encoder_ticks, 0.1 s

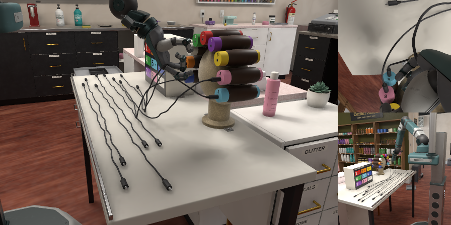R joints 33 46 111 -26 -159, 579 -368 229, 70 -71 -11, 11 26 -96, 32, tips 16 16 112, 14 82 118, 7 44 75. Torso joints 786. Camera 254 -1036 370, 34 87 -36, 93 -36 2
2423,2572,3312,1757,234,32,16,16,112,14,82,118,7,44,75,786

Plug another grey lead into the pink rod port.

2420,2545,3340,1764,351,53,15,4,124,14,97,125,6,44,74,787
